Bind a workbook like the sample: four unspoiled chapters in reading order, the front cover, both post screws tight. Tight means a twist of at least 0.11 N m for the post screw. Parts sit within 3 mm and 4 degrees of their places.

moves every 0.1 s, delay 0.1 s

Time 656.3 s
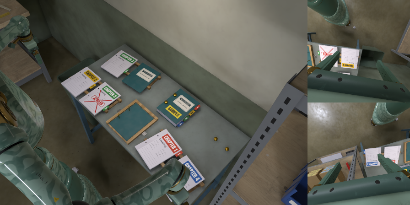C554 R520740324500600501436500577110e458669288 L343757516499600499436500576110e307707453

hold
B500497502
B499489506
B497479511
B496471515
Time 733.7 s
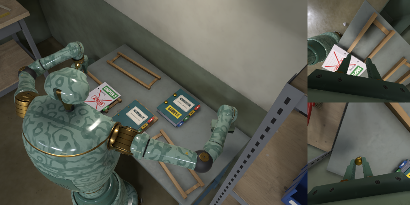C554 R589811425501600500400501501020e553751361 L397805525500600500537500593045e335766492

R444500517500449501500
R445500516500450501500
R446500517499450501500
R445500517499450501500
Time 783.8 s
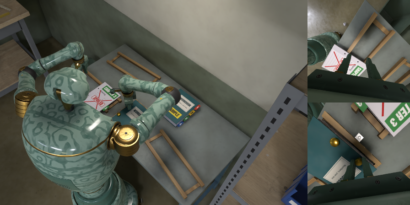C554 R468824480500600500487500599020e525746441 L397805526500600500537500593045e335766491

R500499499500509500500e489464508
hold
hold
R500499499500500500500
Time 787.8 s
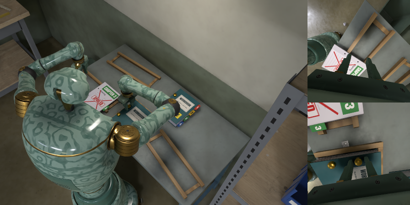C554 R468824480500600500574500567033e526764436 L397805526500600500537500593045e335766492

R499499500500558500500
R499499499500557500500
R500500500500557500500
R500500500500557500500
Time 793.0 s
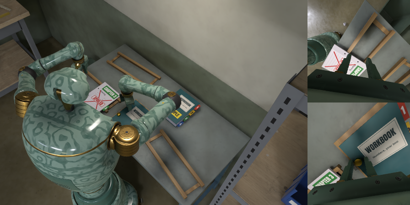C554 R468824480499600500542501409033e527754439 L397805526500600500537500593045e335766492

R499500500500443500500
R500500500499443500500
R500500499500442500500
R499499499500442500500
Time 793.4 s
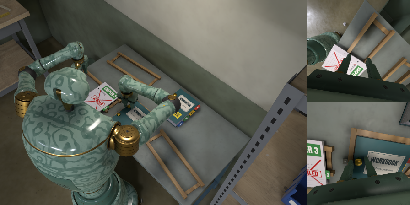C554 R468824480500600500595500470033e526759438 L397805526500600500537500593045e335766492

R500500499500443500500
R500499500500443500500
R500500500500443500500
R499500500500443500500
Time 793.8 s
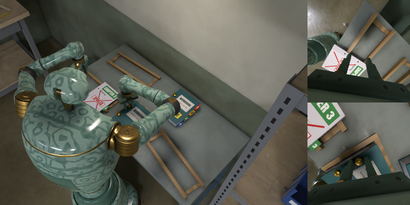C554 R468824480500600500586500551033e526762437 L397805526500600500537500593045e335766492

R499500499500446500500
R500500499500466500500
R500499500500487500500
hold
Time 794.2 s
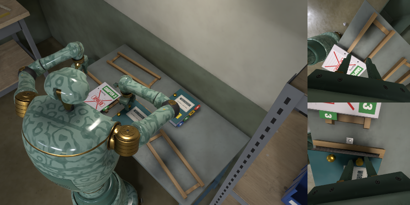C554 R468824480500600500541500591033e526766436 L397805526500600500537500593045e335766492

hold
R500500499
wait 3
R500500500
hold
R500500499
R500500499
R500500500500512500467
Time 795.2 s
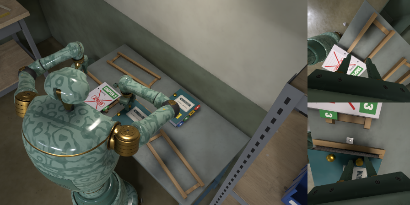C554 R468824480500600500541500591033e526766436 L397805526500600500537500593045e335766492

R501500501500535500500
R501499500500551500500
R501499500501557500500
R501499500501558500500
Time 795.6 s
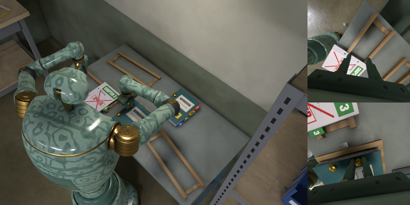C554 R468824480500600500581500559021e526764436 L397805526500600500537500593045e335766492

R501499500500558500500
R501499500500557500500
R501499500500558500500
R501499500500558500500
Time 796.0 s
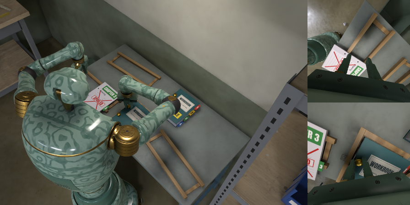C554 R468824480500600500598501480021e526760438 L397805526500600500537500593045e335766492

R501499500500558500500
R502499500500558500500
R502499500500557500500
R502499500500558499500
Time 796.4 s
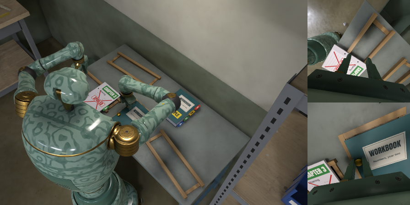C554 R468824480499600500550500413021e526756439 L397805526500600500537500593045e335766492

R502499500500558499500
R502499500500558499500e500493502
R502499500500557499500
R502499500501557500500
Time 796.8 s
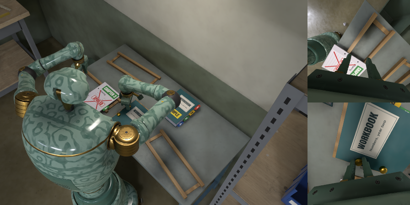C554 R468824480499600500469500405021e526752440 L397806526500600500536500593045e335766492

R502499499501558500500
R502499499500558499500
R502499499500558499500
R502499499500557500500
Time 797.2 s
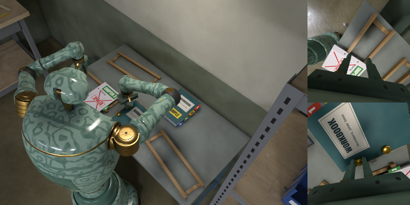C554 R468824480500600500409500459021e526748441 L397805526500600500537500593045e335766492

R502499499500557500500
R502499499500557500500
R501499499500558500500
R501499499500558500500
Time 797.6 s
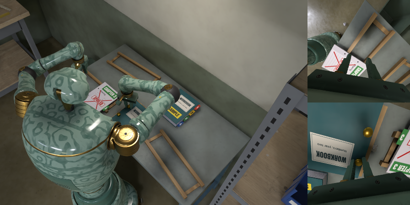C554 R468824480500600500408500540021e525744442 L397805526500600500537500593045e335766492

R501499499500557500500
R501499499500557500500
R501499499500557500500
R501499499500545500500
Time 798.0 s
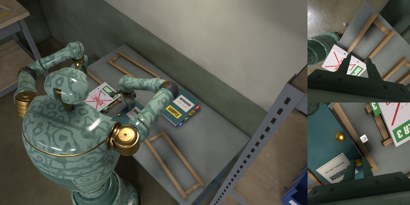C554 R468824480500600500468500595021e523739443 L397805526500600500537500593045e335766492

R501499499500523500500
hold
hold
R501498500500477500512
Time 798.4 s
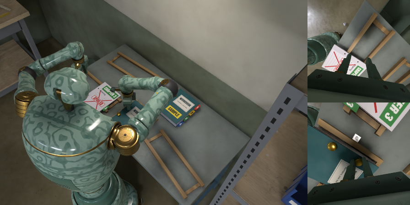C554 R468825480500600500499500600021e522736444 L397805526500600500537500593045e335766492

R501498500500453500500
R501499499500442500500
R500500499500442500500
R499500500500443499500
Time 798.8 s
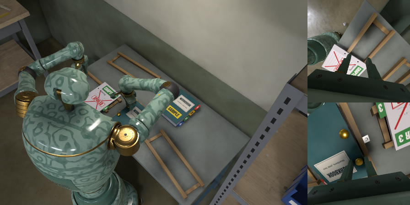C554 R469824480500600500440500580033e523739443 L397805525500600500537500593045e335766492

R499500500500443499500
R500500499500442500500
R500499499500443500500
R500500499500442500500
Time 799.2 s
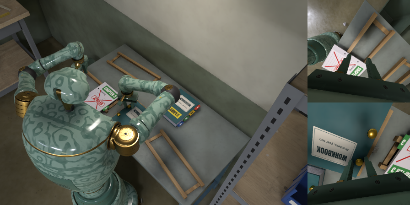C554 R468824480500600501400500509033e525744442 L397805526500600500537500593045e335766492

R500500500500442499500
R500500500499443499500
R500499500499443500500
R500500499500442500500
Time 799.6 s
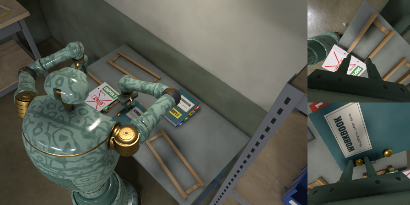C554 R468824480500600500427500432033e526748441 L397805526500600500537500593045e335766492

R500500499500442500500
R499500500500442500500
R500500500500443500500
R500500500500443499500
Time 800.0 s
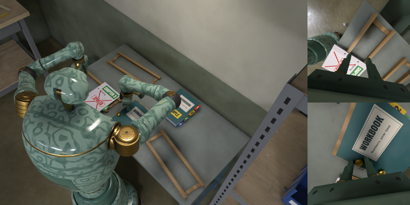C554 R468824480500600500502500400033e526753440 L397805526500600500537500593045e335766492

R500499499500443500500
R500499499500442500500
R500500499500443500500
R499500499500443500500
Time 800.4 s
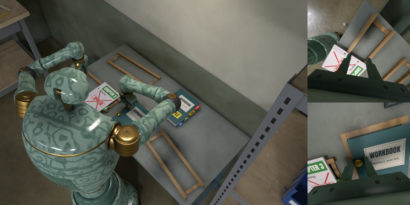C554 R468824480500600500575500434033e527756438 L397805526500600500537500593045e335766492

R500500500500442500500
R500500500500442500500
R500500500500443500500
R500499500500443500500
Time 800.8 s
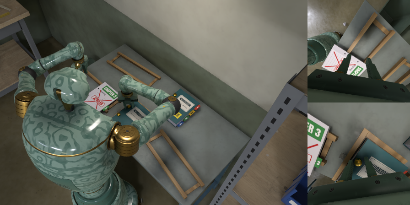C554 R468824480500600500599500512033e526761437 L397805526500600500537500593045e335766492

R500499499500443500500
R499500499500443500500
R500500500500446500500
R500500500500466500500
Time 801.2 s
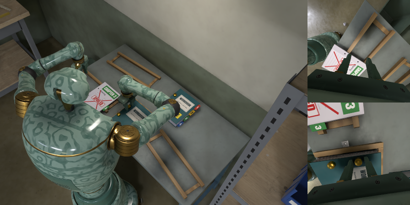C554 R468824480500600500558500581033e526764436 L397805526500600500537500593045e335766492

R500499500500487500500
hold
hold
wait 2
R499500499500523500467
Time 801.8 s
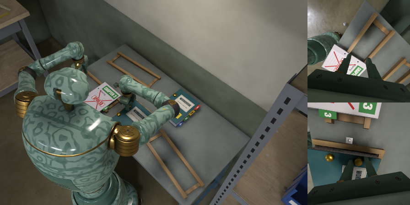C554 R468824480500600500540500591033e526765436 L397805526500600500537500593045e335766492

R499500499500547500500
R499499499501557500500e500494502
R500499499501558500500
R500499499500557500500
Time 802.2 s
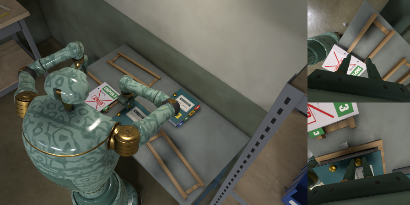C554 R468824480500600500581500558020e526764437 L397805526500600500537500593045e335766492

R500499499500557500500
R500499500500558500500
R500499500500557500500
R500499500500558500500
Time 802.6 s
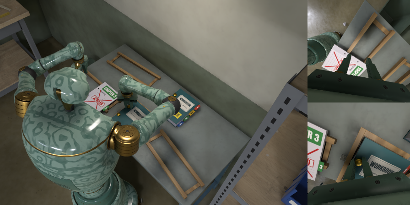C554 R468824480500600500598500479020e526760438 L397805526500600500537500593045e335766492

R500499500500557500500
R501499499501558500500
R501499499501558500500
R501499499500558500500
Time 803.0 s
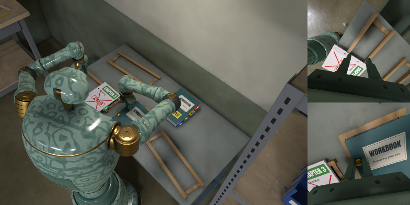C554 R468824480500600500550501414020e526756439 L397805526500600500537500593045e335766492

R501499499500557500500
R501499499500557500500
R501499499500558500500
R501499499500557500500
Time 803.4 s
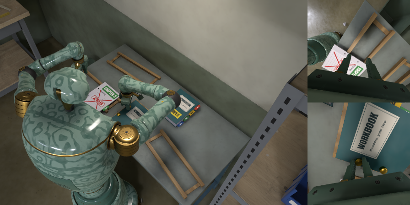C554 R468824480500600500469500405020e526752440 L397805526500600500537500593045e335766492

R501499499500558500500
R501499499500557500500
R501499499500558500500
R501499499501557500500
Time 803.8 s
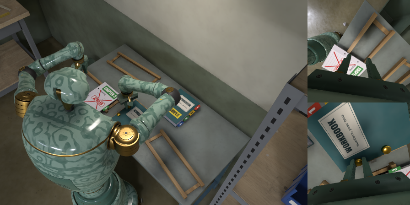C554 R468825480500600500409500459020e525747441 L397805526500600500537500593045e335766492

R501499499501557500500
R501498499500557500500
R501499499500557500500
R501498499500558500500
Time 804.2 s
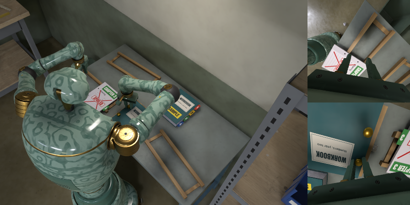C554 R468825480500600500408500540020e524743442 L397806526500600500537500593045e335766492

R501498499500558500500
R501498499500558500500
R501498499501554500500
R501498499501534500500
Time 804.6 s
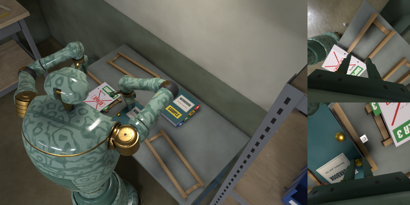C554 R468825480500600500468500595020e522738444 L397805526500600500537500593045e335766492

R501498499500513500500
hold
hold
R500498499500476500513
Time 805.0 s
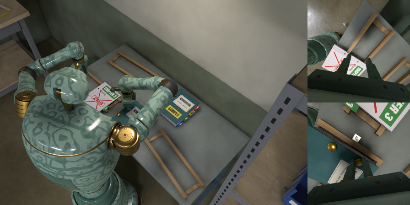C554 R468825480500600500499500600020e522736444 L397805526500600500537500593045e335766492

R500498499500453500500
R500498499500443500500
R500500499500442499500
R500500500500442499500
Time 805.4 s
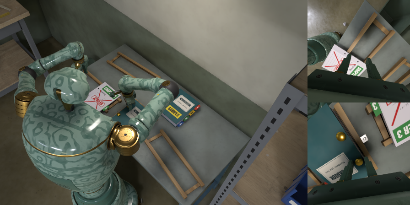C554 R468824480499600500449499586033e523739443 L397805525500600500537500593045e336766492

R500500500500442500500
R500500499499443500500
R500500499499443500500
R500500500500442500500
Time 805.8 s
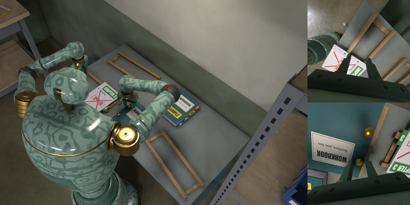C554 R468824480500600500402500519033e525744442 L397805525500600500537500593045e335766492

R500500500500442500500
R500500499500443499500
R499499500500443499500
R499500499500442500500
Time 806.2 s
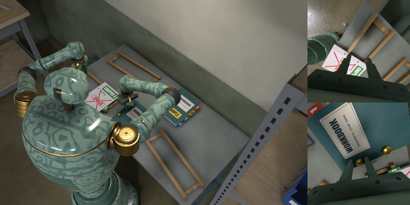C554 R468824480500600500420500440033e526748441 L397805526500600500537500593045e335766492

R500500500500443500500
R500500499500443500500
R500499499500442500500
R500500499500443500500
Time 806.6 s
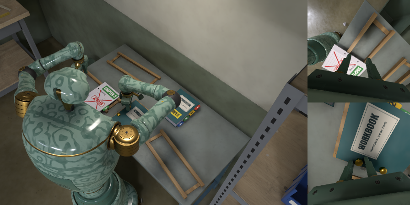C554 R468824480500600500491500400033e526752440 L397805526500600500537500593045e335766492

R500500500500443500500
R500500500500442499500
R499499500500442500500
R499500499500443500500
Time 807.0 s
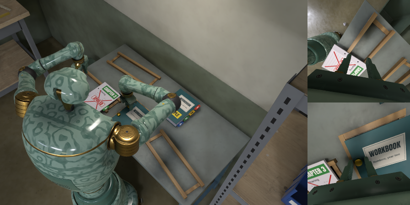C554 R468824480500600500568500427033e526756439 L397805526500600500537500593045e335766492

R500500499500443500500
R500500499500443500500
R500499500500446500500
R500500500500466500500
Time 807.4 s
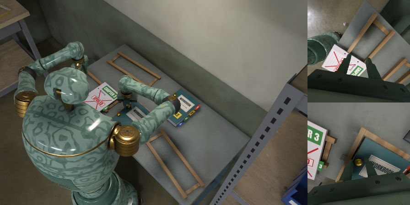C554 R468824480500600500600500501033e526760438 L397805526500600500537500593045e335766492

R500500500500487500500
hold
hold
R499499499500522500467
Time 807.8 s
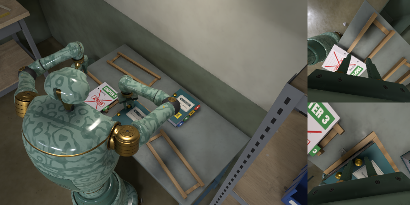C554 R468824480500600500595500532033e526762437 L397805526500600500537500593045e335766492

R499499500501543500500
R500499500501553500500
R500500500500554500500
R500500500500553500500e500494502
